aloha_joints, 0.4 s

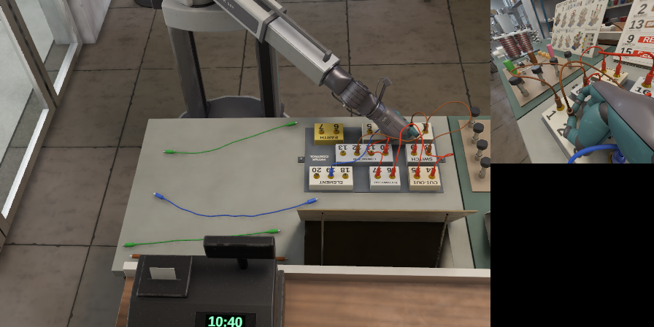R joints -53 72 215 42 -32 10, 443 709 37, -46 55 -70, 83 54 -12, 0, tips 18 39 104, 21 59 102, 7 33 70, -8 28 64, -17 31 56. Torso joints 696. Base. Camera 1809 494 1484, -63 -15 -76, -13 99 -9
[-0.927, 1.261, 0.215, 0.727, -0.551, 0.180, 0.00, 0.018, 0.039, 0.104, 0.021, 0.059, 0.102, 0.007, 0.033, 0.070, -0.008, 0.028, 0.064, -0.017, 0.031, 0.056, 0.696, 0.000, 0.000, 0.000]

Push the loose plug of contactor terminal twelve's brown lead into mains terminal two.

[-0.930, 1.263, 0.216, 0.722, -0.554, 0.188, 0.01, 0.018, 0.037, 0.104, 0.021, 0.060, 0.102, 0.007, 0.033, 0.070, -0.008, 0.028, 0.063, -0.016, 0.031, 0.057, 0.696, 0.000, 0.000, 0.000]
